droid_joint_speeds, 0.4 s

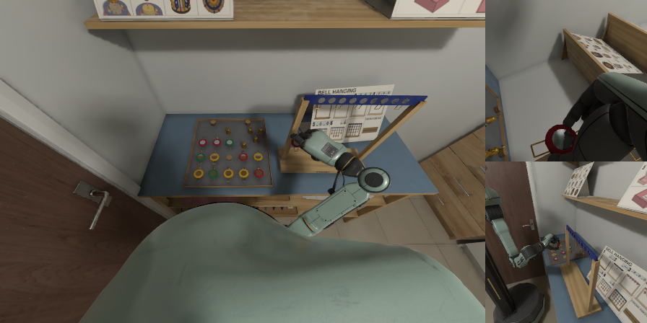R joints 79 20 113 91 -100 -77, 406 -360 1062, 80 -3 -60, 49 60 63, 28, tips 20 23 148, 19 86 150, 8 54 76, -14 51 67. Torso joints 583. Base. Camera 96 -23 1550, 51 -18 -84, -33 -94 0

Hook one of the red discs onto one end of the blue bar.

[0.07, 0.22, -0.45, 0.43, 0.27, -0.59, 0.89, 0.000, 0.000, 0.000, 0.000, 0.000, 0.000, 0.000, 0.000, 0.000, 0.000, 0.000, 0.000, 0.000, 0.000, 0.000, 0.000]
